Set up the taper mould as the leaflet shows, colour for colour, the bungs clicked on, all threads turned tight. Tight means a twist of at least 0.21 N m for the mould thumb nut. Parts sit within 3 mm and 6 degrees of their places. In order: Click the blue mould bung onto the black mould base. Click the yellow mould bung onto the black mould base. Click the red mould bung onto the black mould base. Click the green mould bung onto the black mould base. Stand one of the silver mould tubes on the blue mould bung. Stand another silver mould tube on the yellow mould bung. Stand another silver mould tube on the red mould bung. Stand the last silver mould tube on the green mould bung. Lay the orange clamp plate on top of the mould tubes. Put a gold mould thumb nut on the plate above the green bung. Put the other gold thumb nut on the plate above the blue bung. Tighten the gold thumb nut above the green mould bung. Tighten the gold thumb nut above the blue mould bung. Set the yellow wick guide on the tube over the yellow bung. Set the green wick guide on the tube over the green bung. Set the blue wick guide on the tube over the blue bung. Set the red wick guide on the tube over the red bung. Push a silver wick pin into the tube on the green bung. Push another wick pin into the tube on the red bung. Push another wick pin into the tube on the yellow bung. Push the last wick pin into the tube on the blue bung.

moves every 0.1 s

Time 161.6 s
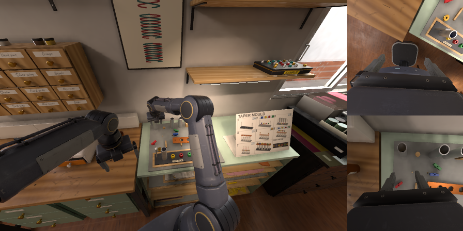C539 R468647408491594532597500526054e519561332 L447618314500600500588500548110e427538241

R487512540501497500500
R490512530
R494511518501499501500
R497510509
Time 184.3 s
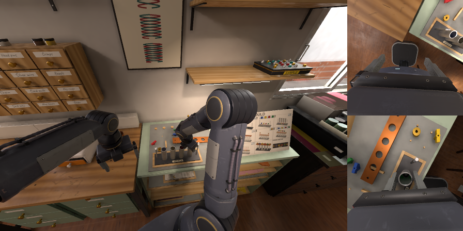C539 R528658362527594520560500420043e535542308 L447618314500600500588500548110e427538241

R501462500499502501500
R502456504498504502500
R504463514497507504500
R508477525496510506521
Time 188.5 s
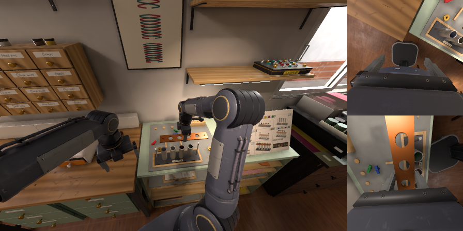C539 R515642368500600501512501401051e539541306 L447618314500600500588500548110e427538242

R475490470
R481502477
R489510486500499499500e498501502
R496512494
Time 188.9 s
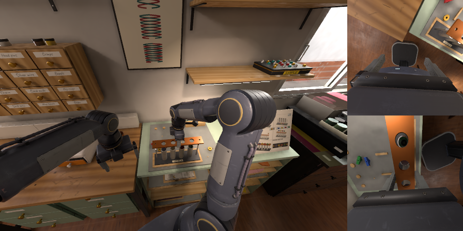C539 R506642358501600500512500401051e540540302 L447618314500600500588500548110e427538242

R500507499500500500500
R500501499
hold
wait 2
R499499499
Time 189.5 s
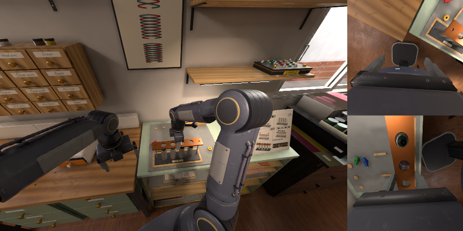C539 R506644358501600500512500401051e539540303 L447618314500600500588500548110e427538241

R499502498
R499504498
R500504498
R500504499
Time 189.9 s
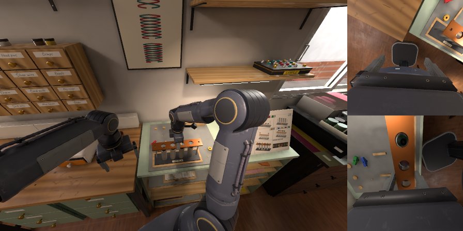C539 R506646358501600500513500401051e538540304 L447618314500600500588500548110e427538241

R500504499
R500504499
R500504498
R500504498
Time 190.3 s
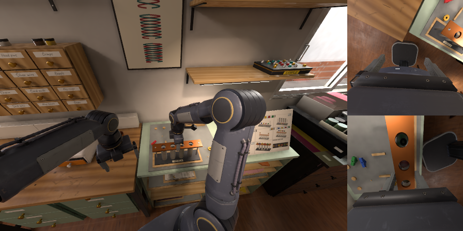C539 R506649358501600500512500401051e537541305 L447618314500600500588500548110e427538241

hold
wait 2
R500499499
hold
R500501499
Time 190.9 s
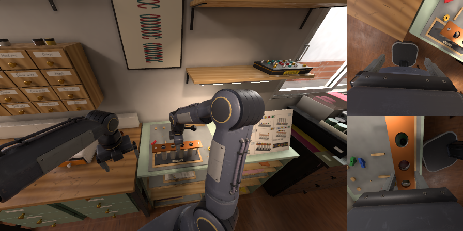C539 R506650358501600500512500401051e537541305 L447618314500600500588500548110e427538241

R500503499
R500504499
R500504499
R500503499
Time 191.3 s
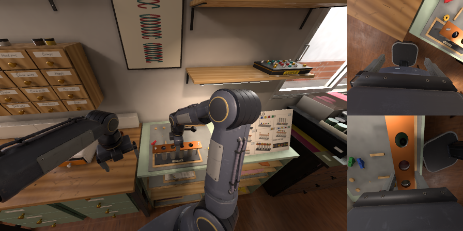C539 R506652358501600500512500401051e536541307 L447618314500600500588500548110e427538241

R501503499
R501502499
hold
R500500499
hold
R500500499500500500511
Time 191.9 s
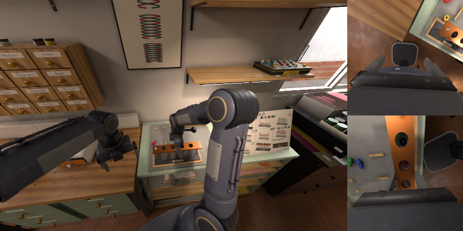C539 R506653358501600500513500401051e535542307 L447618314500600500588500548110e427538242

hold
hold
R500499499
hold
hold
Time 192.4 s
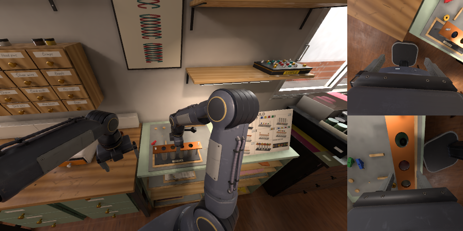C539 R506653358501600500512500401062e535542307 L447618314500600500588500548110e427538241

hold
hold
R501488499500498500500
R505476500500495500500
R518471504500486500500
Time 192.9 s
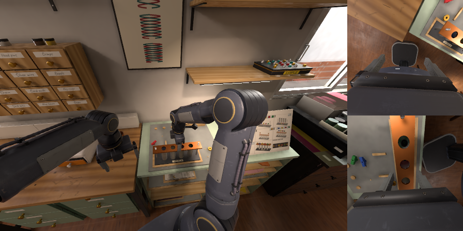C539 R508646358500600500519500402062e538541305 L447618314500600500588500548110e427538241

R532474507500477500500
R541480510500470500500
R543488511500467500500
R543493510500465500500
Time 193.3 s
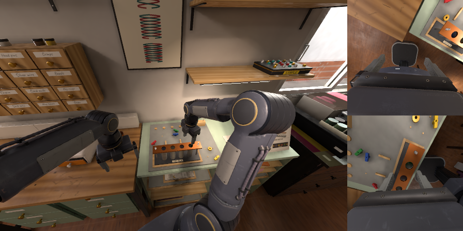C539 R526639363500600500560500420062e548540300 L447618314500600500588500548110e426538242

R541497510500464500485
R538501509500464499500
R537503509500464499500
R536506509500464500500
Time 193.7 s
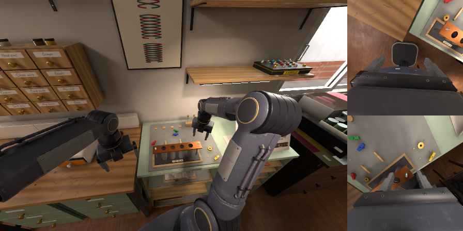C539 R541640367500600500590500457061e551541300 L447618314500600500588500548110e426538242

R535510509501464500500
R535514508501464499500
R533518508500464499500
R530525507500464500500
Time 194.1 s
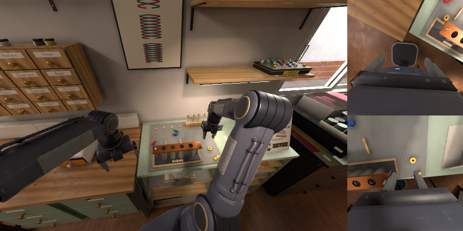C539 R558648372500600500599500517047e553544306 L447618314500600500588500548110e426538242

R526531506501465500500
R519535504501469499500
R512536502500472499500
R505533501500478500500
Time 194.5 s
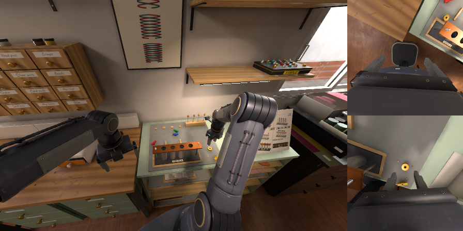C539 R565663373500600499582500558047e556550316 L447618314500600500588500548110e426538241

R501528500501484500500
R500523498501490500500
R499515498500495500500
R500507498
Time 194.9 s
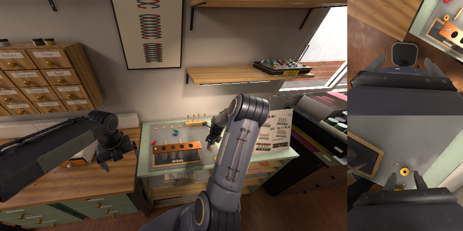C539 R565673374500600500573501568047e557555322 L447618314500600500588500548110e426538241

hold
hold
hold
R499499499
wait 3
R499507498
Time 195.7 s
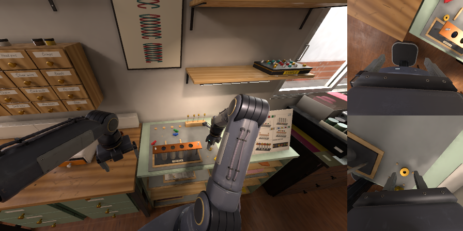C539 R565673374500600500573500568047e558555322 L447618314500600500588500548110e426538241

R499515498
R499515498
R500511498501500500474
R500506498
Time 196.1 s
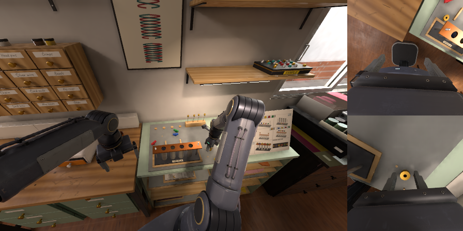C539 R565679373500600500573500568047e558558325 L447618314500600500588500548110e426538241

R500502499
hold
hold
hold
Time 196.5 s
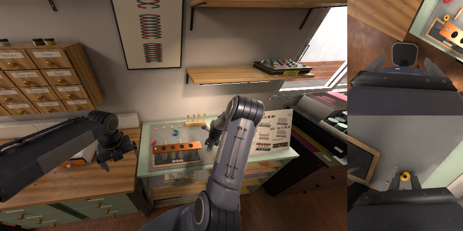C539 R565680373500600500573500568027e558559326 L447618314500600500588500548110e426538241

hold
hold
R500498499500500499494
hold
R499499499500500500500
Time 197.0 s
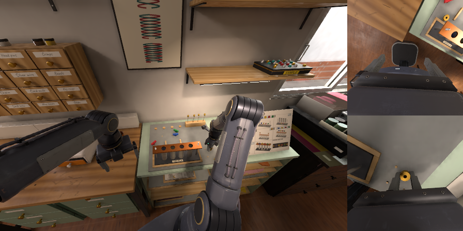C539 R565680373500600500573500568027e558559326 L447618314500600500588500548110e426538241

hold
R500493499500498500500
R500482499500495500500
R500473498500487500500
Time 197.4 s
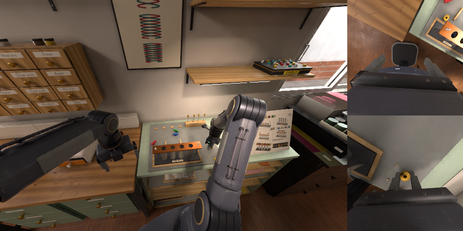C539 R565675373500600500569500573027e558557324 L447618314500600500588500548110e426538241

R500469498500477500500
R499468499500470500500
R498470499500467500500
R496472497500466500500
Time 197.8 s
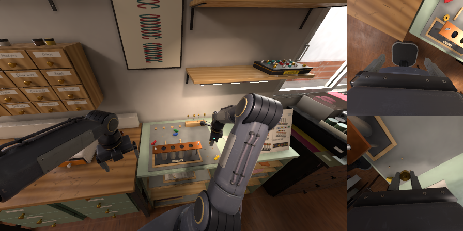C539 R565662373500600500529500596027e560551315 L447618314500600500588500548110e426538241

R493475495500466500500
R489477494500465500500
R487479493500466500500
R486481493500466500500
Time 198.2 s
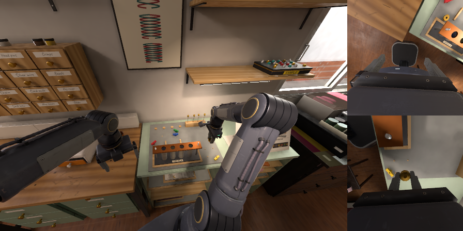C539 R560652371500600500477500597027e560547308 L447618314500600500588500548110e426538241

R486482493500465500500
R485483492500466500500
R483483491500465500500
R482484491500466500500
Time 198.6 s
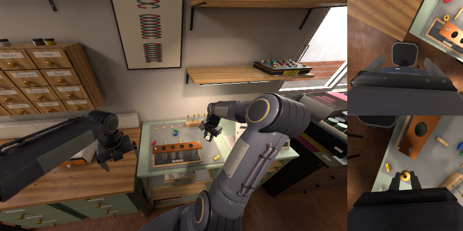C539 R553645368500600500430500572027e560544303 L447618314500600500588500548110e426538242

R480484491500466500500
R479485490500467500500
R477486489500469500500
R479491489500474500500
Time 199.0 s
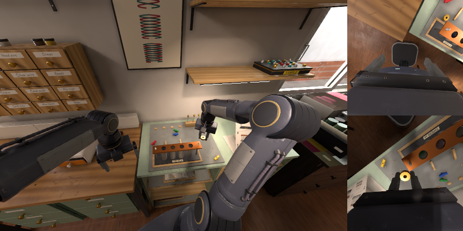C539 R545640365500600500407500536027e559542298 L447618314500600500588500548110e426538242

R481497490500479500500
R485503492500486500500
R493508496500493500500
R498508498500497501500
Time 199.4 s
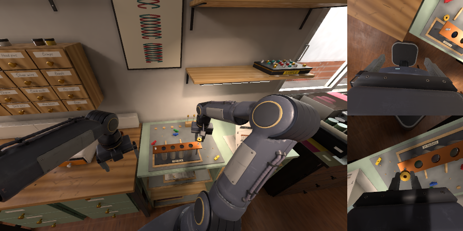C539 R539642362500600500401500513027e559542298 L447618314500600500588500548110e426538242

hold
R500500499
hold
hold
hold
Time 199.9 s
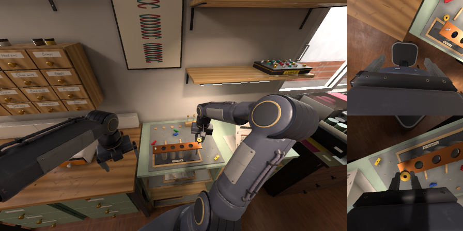C539 R539642362500600500401500513027e559542298 L447618314500600500588500548110e426538242

R500503499
R500508500
R500510500
R500509499
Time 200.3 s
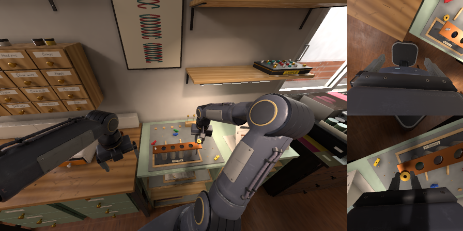C539 R539646362500600500401500513027e559543300 L447618314500600500588500548110e426538242

R500509500
R500508500
hold
R500500500
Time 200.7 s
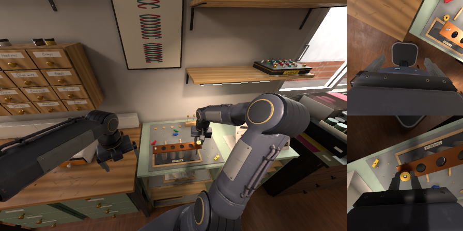C539 R539649362500600499401500513027e559544302 L447618314500600500588500548110e426538242

hold
hold
L506504510500500500460
L513509524500501500460
L519514538500502500460
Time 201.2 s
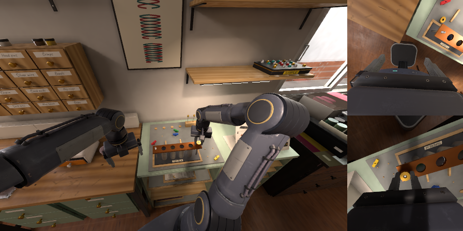C539 R539649362500600499401500513027e559544302 L449620320500600500588500548110e428539248

L524519547500503500500
L527525552501504500460
L526528551501504500460
L526531551501504500461
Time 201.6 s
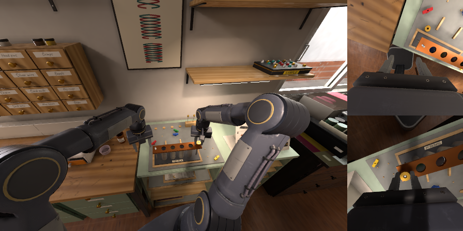C539 R539649362500600499401500513027e559544302 L462633345500600499591501542054e437549271

L524534550501505500500
L523538546501505500500
L522543544501504499500
L518547537501504499500
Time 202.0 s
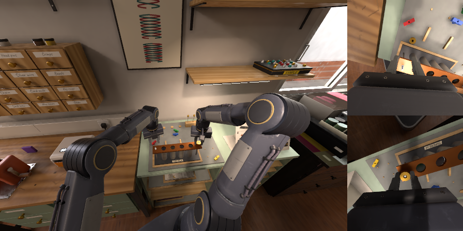C539 R539649362500600499401500513027e559544302 L472650365500600499593500536037e447568291

L513549529501503500500
L509544519501502500500
L505538510501502500500
L501527504
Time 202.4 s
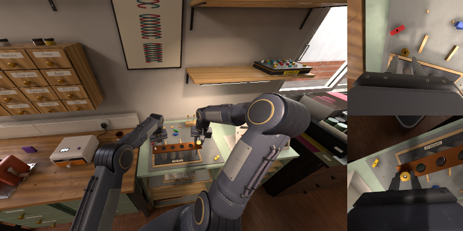C539 R539649362500600499401500513027e559544302 L476667372500600499594501533037e453586300

L500517501
L499508499
L499502499
hold
hold
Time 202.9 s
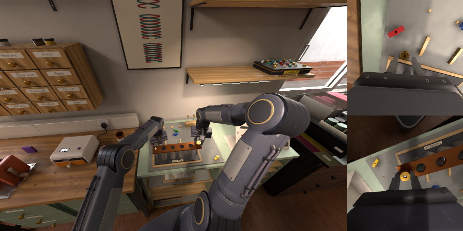C539 R539649362500600499401500513027e559544302 L476672372500600500594500533037e453589301

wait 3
L499498498
hold
L500499498
hold
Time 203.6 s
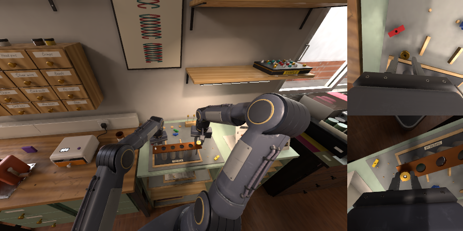C539 R539649362500600499401500513027e559544302 L476672372500600500594500533037e453588301

hold
L499507499
L499515499
L499517499
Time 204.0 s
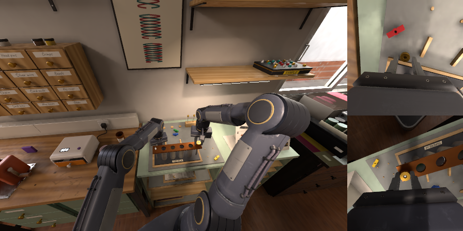C539 R539649362500600499401500513027e559544302 L476676372500600500595500533037e453590302

L500513499501500500484
L499507499
hold
hold
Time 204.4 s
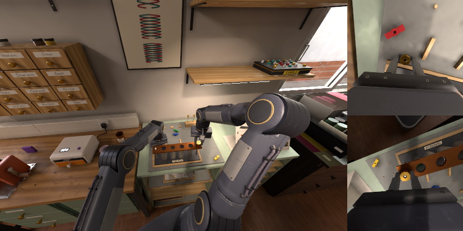C539 R539649362500600499401500513027e559544302 L475679372500600501595500533030e453591302

L500499499
hold
hold
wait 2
L500487498500497500500
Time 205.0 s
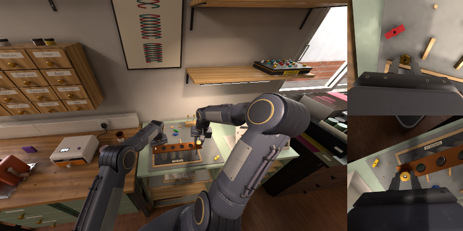C539 R539649362500600499401500513027e559544302 L475679372500600500594500533028e453591302

L500474498500492500500
L500465499500482500500
L500462499500474500500
L500461499500469500500
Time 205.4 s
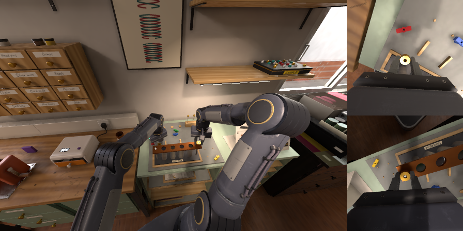C539 R539649362500600499401500513027e559544302 L476666372500600500584500555028e454585300

L499463499500466500500
L500466499500466500500
L499467499500465500500
L500469498500465500500
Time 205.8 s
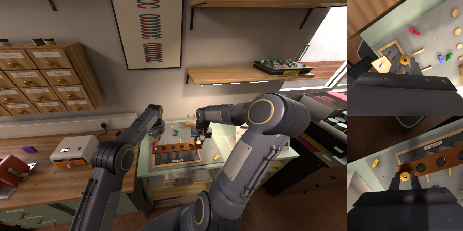C539 R539649362500600499401500513027e559544302 L475651372499600500545500589028e456579297

L500469496500464500500
L498470492500464500500
L498472487500465500500
L497475480500465500500
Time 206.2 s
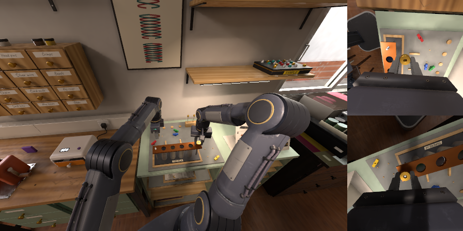C539 R539649362500600499401500513027e559544302 L475638369500600500492500600028e457573293

L496479474500465500500
L496489470500467500500
L496499469500470500500
L497511476500477500500
